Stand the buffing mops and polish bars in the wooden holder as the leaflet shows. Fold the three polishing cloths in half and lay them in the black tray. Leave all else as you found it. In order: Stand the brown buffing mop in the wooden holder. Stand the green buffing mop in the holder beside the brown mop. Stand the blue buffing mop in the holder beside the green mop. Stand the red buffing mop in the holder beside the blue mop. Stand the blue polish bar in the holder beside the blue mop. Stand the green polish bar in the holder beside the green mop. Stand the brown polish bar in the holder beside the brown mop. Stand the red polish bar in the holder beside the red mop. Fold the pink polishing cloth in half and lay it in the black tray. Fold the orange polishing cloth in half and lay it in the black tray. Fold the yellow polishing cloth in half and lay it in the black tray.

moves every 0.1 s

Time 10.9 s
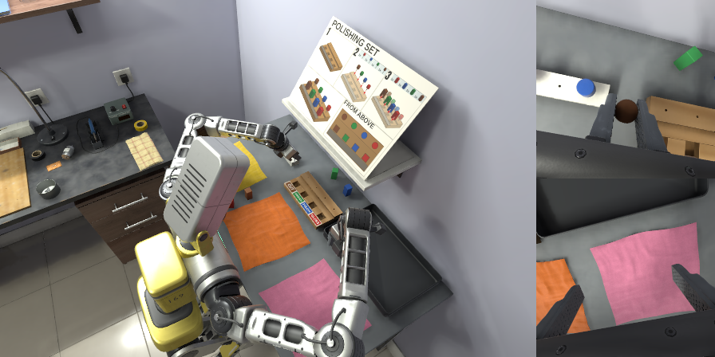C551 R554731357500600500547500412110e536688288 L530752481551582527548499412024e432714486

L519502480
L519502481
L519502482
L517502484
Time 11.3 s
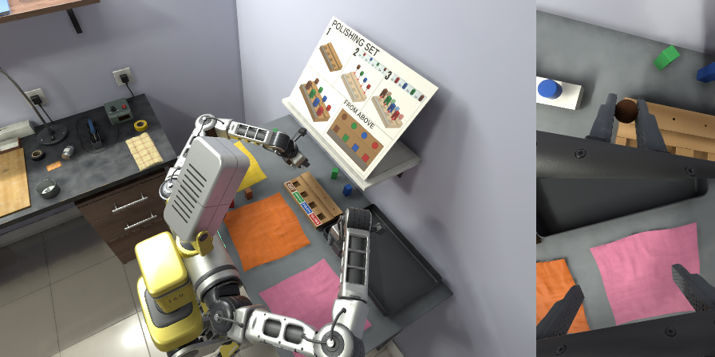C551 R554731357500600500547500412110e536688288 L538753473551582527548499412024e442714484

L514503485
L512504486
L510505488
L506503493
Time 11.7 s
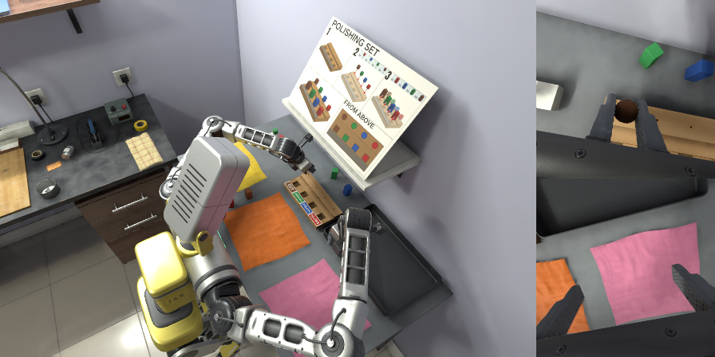C551 R554731357500600500547500412110e536688288 L543755467551582527548499412024e449714482

hold
hold
hold
L499503500
L499505500
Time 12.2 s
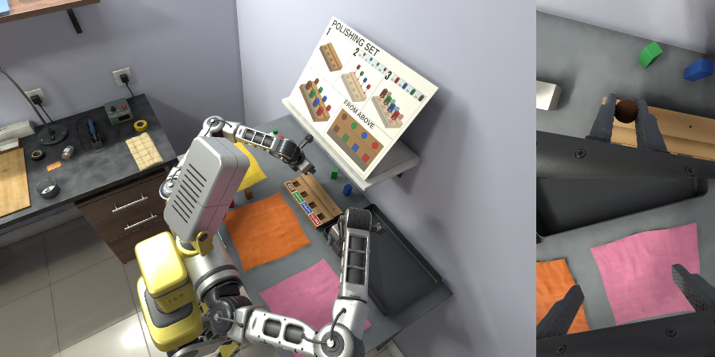C551 R554731357500600500547500412110e536688288 L543756467551582527548499412024e449714482

L499506501
L500505501
L500504500
hold
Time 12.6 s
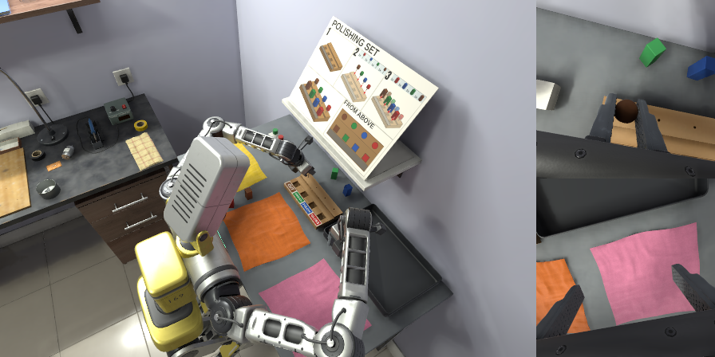C551 R554731357500600500547500412110e536688288 L543758467551582527548499412024e449715482

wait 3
L500501500
L500503500
L500504500
L500506500
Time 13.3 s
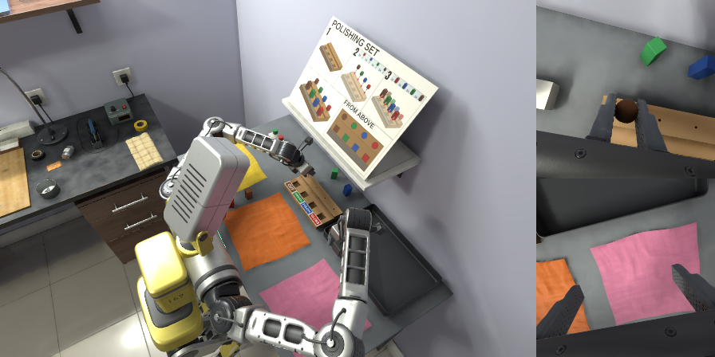C551 R554731357500600500547500412110e536688288 L543759467551582527548499412024e449716482

L500507500
L500508500
L500508500
L500507500
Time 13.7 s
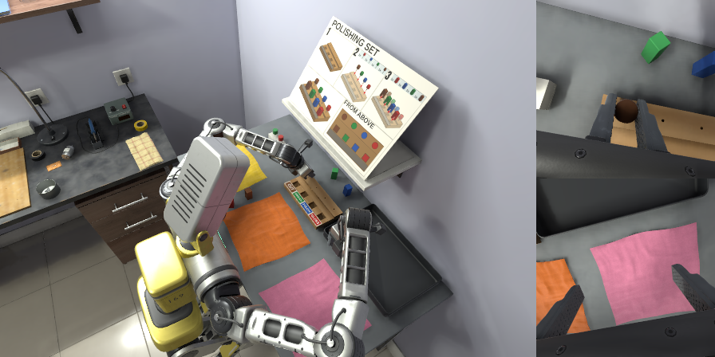C551 R554731357500600500547500412110e536688288 L543762467551582527548499412024e449717482

L500505500
L500503500
hold
hold
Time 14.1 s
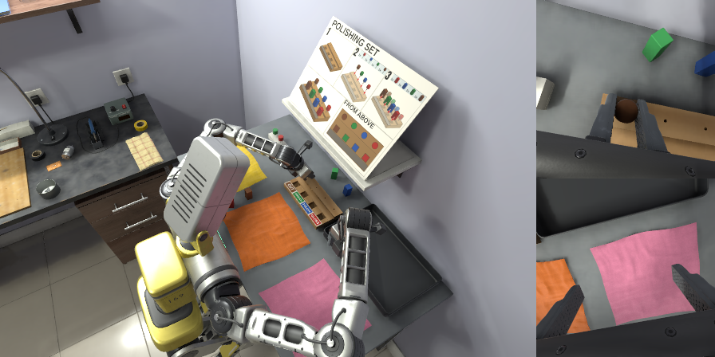C551 R554731357500600500547500412110e536688288 L543763467551582527548499412024e449718482

hold
L500500500500500500514
hold
hold
hold
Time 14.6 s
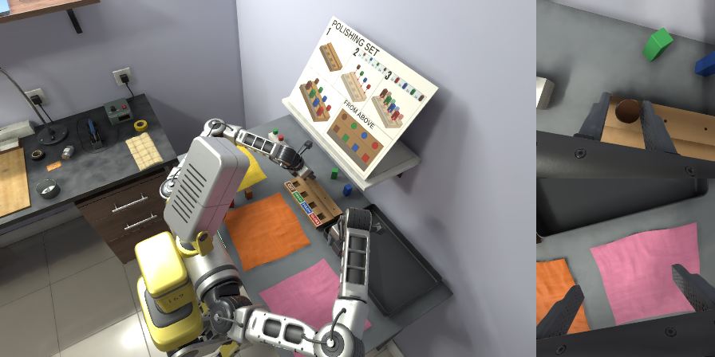C551 R554731357500600500547500412110e536688288 L543763467551582527548499412038e449718482

L498497499
L495492497
L492487496
L491485495
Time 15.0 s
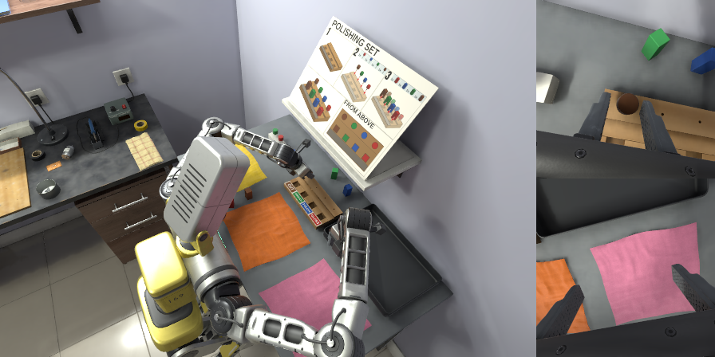C551 R554731357500600500547500412110e536688288 L540760466551582527548499412038e448716482

L491485495
L492486495
L494490497
L497495499
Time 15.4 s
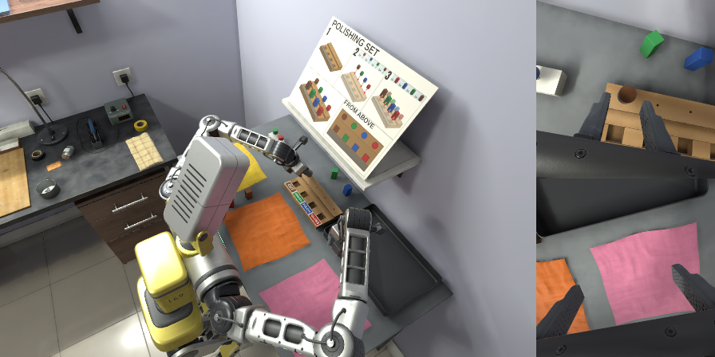C551 R554731357500600500547500412110e536688288 L537754464551582527548499412038e446714483

hold
hold
L495500508
L489500516
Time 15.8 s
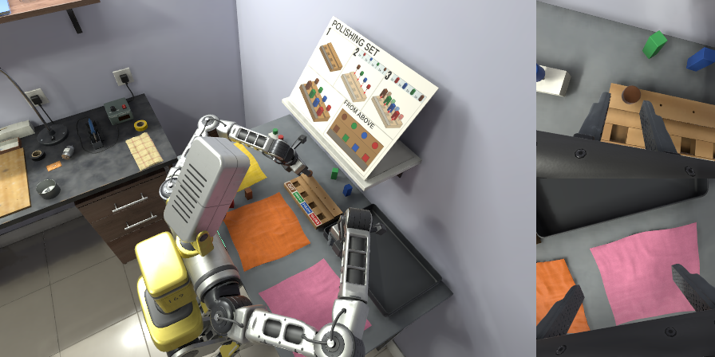C551 R554731357500600500547500412110e536688288 L536754467551582527548499412038e445714483

L485499521
L484499523
L483499526e474499505
L482499529
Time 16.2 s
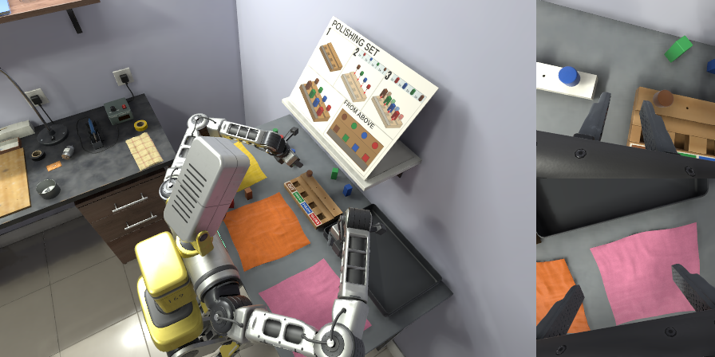C551 R554731357500600500547500412110e536688288 L530754476551582527548499412038e434715486

L480498531
L480499532
L480500534
L480500536
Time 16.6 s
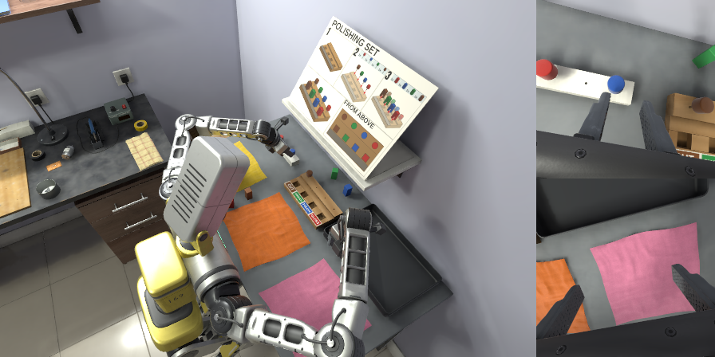C551 R554731357500600500547500412110e536688288 L520753492551582527548499412038e422716487

L480500537
L480500538
L480500539
L480500540
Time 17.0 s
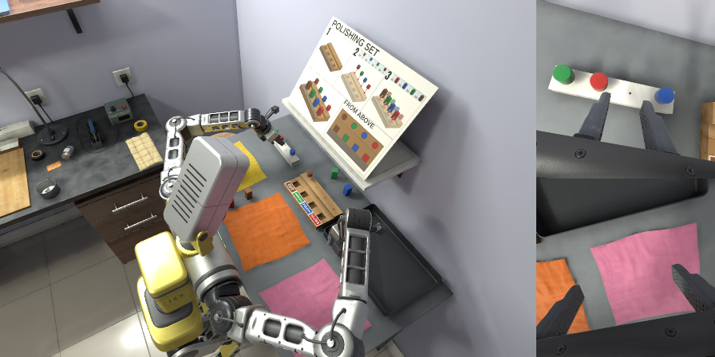C551 R554731357500600500547500412110e536688288 L511753509551582527548499412038e413718487

L482501538
L485502536
L489504534
L492508532
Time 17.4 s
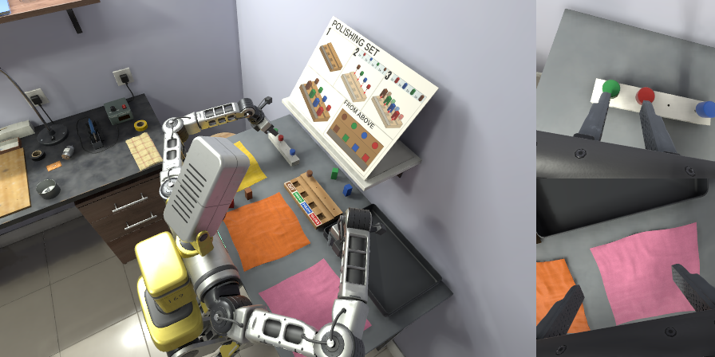C551 R554731357500600500547500412110e536688288 L505755524551582527548499412038e410719486

L499511521
L505513510
L508513505
L509513504e510499501
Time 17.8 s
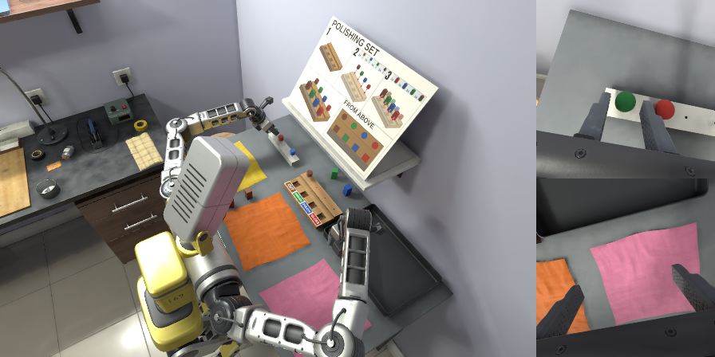C551 R554731357500600500547500412110e536688288 L507760529551582527548499412038e412721487

L508513504e509497501
L506510503e506501501
L503506502e503502500
L501502501
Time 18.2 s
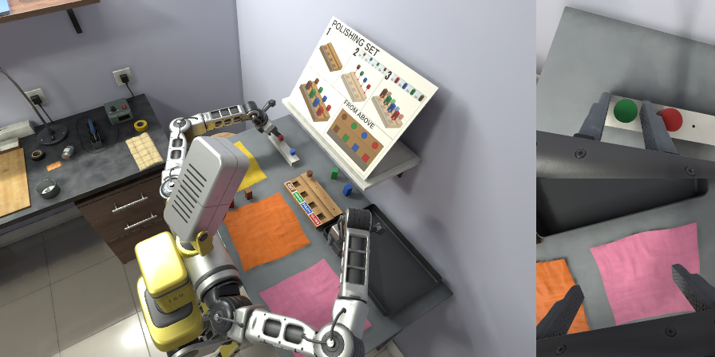C551 R554731357500600500547500412110e536688288 L509764530551582527548499412038e415720487

hold
hold
hold
L500500499500500500497
hold
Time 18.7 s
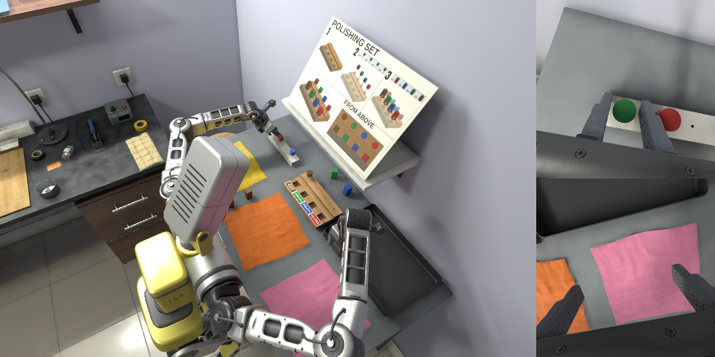C551 R554731357500600500547500412110e536688288 L510764530551582527548499412035e415720487

L500500500500500500497
hold
L500500500500500500497
hold
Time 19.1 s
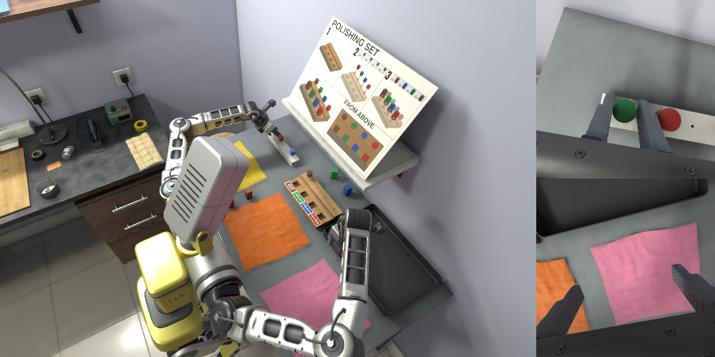C551 R554731357500600500547500412110e536688288 L510764530551582527548499412029e415720487

L500500500500500500497
hold
L500500500500500500497
hold
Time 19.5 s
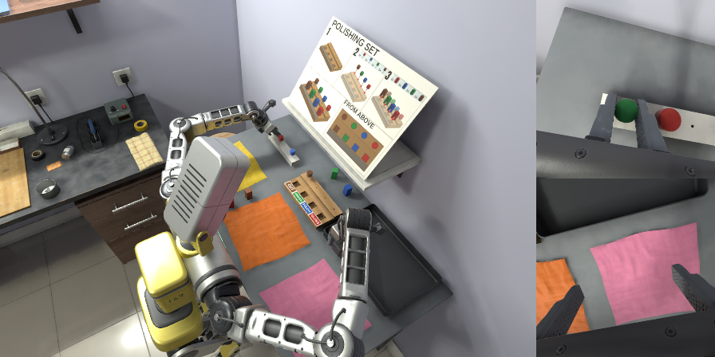C551 R554731357500600500547500412110e536688288 L510764530551582527548499412024e415720487

L500500500500500500497
hold
L500500500500500500497
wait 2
L500494500
L500487500
L500483500
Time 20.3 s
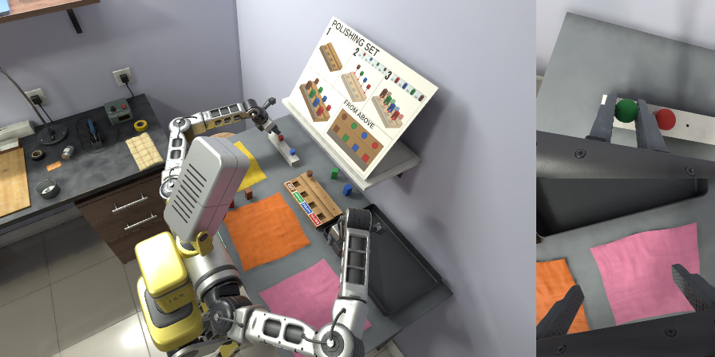C551 R554731357500600500547500412110e536688288 L510761530551582527548499412024e415720487

L500483500
L499484498
L497487494
L491490485
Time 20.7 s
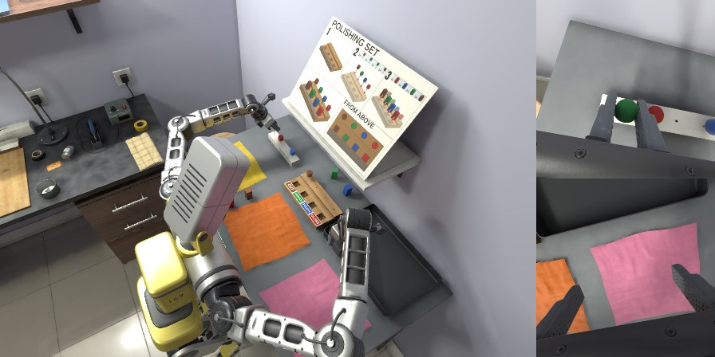C551 R554731357500600500547500412110e536688288 L509755529551582527548499412024e415718487

L489491475
L498495469
L510498467
L517500465
